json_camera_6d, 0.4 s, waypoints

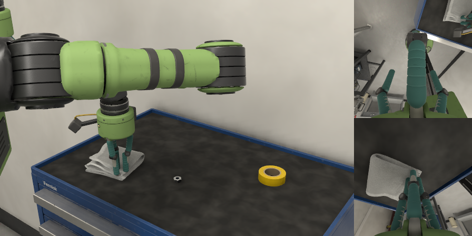R -135 116 1055, 2 91 40, 54 33 -77, 14. L -387 -90 985, 2 91 41, 99 -7 11, 102. Camera 1517, -2 -91 -41
{"right": {"position": [-0.135, 0.116, 1.055], "rotation": [0.842, -0.233, 0.487, 0.539, 0.330, -0.775], "gripper": 0.014}, "left": {"position": [-0.387, -0.090, 0.985], "rotation": [-0.127, -0.401, 0.907, 0.992, -0.068, 0.108], "gripper": 0.102}}

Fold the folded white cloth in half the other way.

{"right": {"position": [-0.139, 0.090, 1.047], "rotation": [0.860, -0.221, 0.460, 0.510, 0.336, -0.792], "gripper": 0.018}, "left": {"position": [-0.387, -0.090, 0.985], "rotation": [-0.127, -0.400, 0.907, 0.992, -0.068, 0.109], "gripper": 0.102}}
